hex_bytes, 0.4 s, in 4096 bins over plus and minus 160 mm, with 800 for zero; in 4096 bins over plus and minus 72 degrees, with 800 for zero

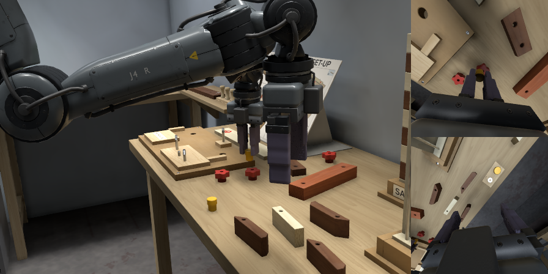R 110 223 636, 0 100 0, -41 0 -91, 94. L 90 345 1106, 0 100 0, 84 0 -54, 21. Base. Camera 1222, -2 27 96, 100 6 0

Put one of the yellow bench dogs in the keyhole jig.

800800800800800800000B533607FC8038076B9FFF800800800
